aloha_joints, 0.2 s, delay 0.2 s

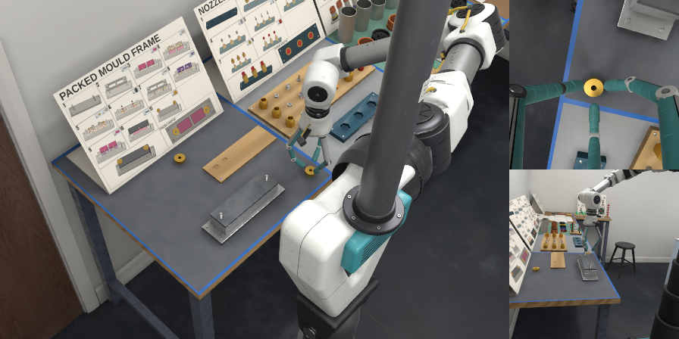R joints 73 79 -105 105 -103 60 -134, 368 -396 842, 0 0 -100, 96 -27 0, 32, tips 0 -23 198, 19 11 199, -19 11 198. Torso joints 468. Base. Camera -283 518 2182, 43 -46 -78, -73 -69 1
[1.266, 1.373, -1.825, 1.829, -1.798, 1.054, -2.343, 0.18, 0.000, -0.023, 0.198, 0.019, 0.011, 0.199, -0.019, 0.011, 0.198, 0.468, 0.000, 0.000, 0.000]

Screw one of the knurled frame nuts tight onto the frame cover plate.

[1.254, 1.367, -1.829, 1.818, -1.805, 1.037, -2.340, 0.21, 0.000, -0.025, 0.199, 0.021, 0.012, 0.199, -0.022, 0.013, 0.199, 0.468, 0.000, 0.000, 0.000]
